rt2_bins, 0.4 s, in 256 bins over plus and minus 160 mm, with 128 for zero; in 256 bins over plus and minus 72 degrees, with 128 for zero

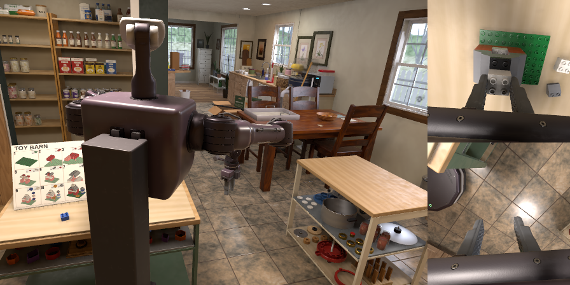R 509 -204 122, 0 0 -100, 96 -30 0, 44. L 583 245 145, 0 0 -100, 88 48 0, 30. Base. Camera -696 -380 789, 92 20 -33, 23 -97 5

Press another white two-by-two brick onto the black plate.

0 128 128 128 128 128 128 154 128 128 122 128 128 128 255 128 128 128
